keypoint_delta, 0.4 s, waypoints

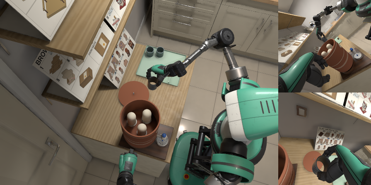R 76 1194 650, -19 97 -17, -66 1 76, 51, tips 15 12 124, 24 79 125, 6 79 125, -10 42 56, -22 42 51. L -45 1168 208, -11 95 29, -24 26 -94, 24, tips 15 -27 124, 23 -67 125, 6 -66 125, -10 -40 66, -22 -40 59. Base. Camera 1556, 0 90 43, 100 0 0

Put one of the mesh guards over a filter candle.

R435422390479500511509499498t501514498i499493499m500492499r500499501l501499500 L500500499501499506499501497t500499500i500500500m500500500r500500500l501500499 B500500500
